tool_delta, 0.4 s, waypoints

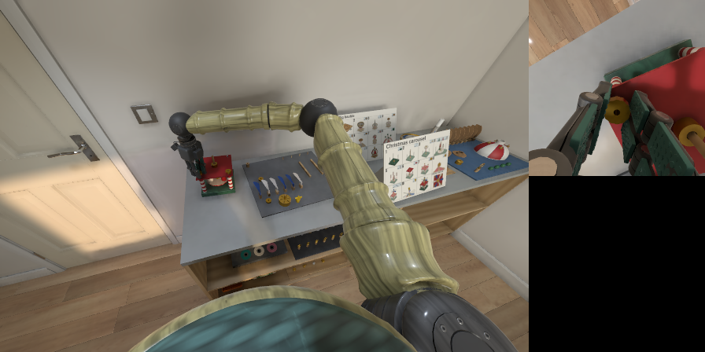R -302 529 610, 1 100 1, 49 -1 87, 23. Base. Head -21 42. Camera 1488, 0 68 74, 100 0 0

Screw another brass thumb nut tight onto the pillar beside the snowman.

R500500507500501500477 B500500500
